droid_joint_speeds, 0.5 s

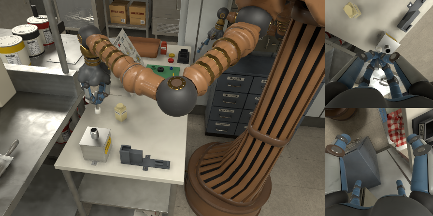R joints -73 -48 77 122 47 -96 58, 459 -487 99, 10 0 -100, 73 -68 7, 195, tips 0 -110 179, 109 0 179, 0 109 179, -109 0 179. L joints 88 79 -88 107 78 -93 31, 558 596 286, 5 3 -100, -97 -23 -5, 5, tips 0 9 179, 13 -1 180, 0 -15 180, -11 0 178. Torso joints 448. Base. Camera -80 1126 926, 39 -65 -65, -84 -54 4

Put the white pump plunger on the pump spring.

[0.00, 0.00, 0.00, 0.00, 0.00, 0.00, 0.00, 0.00, 0.000, 0.000, 0.000, 0.000, 0.000, 0.000, 0.000, 0.000, 0.000, 0.000, 0.000, 0.000, 0.07, -0.02, -0.05, -0.26, 0.03, 0.04, -0.23, 1.00, 0.000, 0.003, 0.003, 0.007, 0.000, 0.005, 0.000, -0.004, 0.004, -0.005, 0.000, 0.004, 0.000, 0.000, 0.000, 0.000]
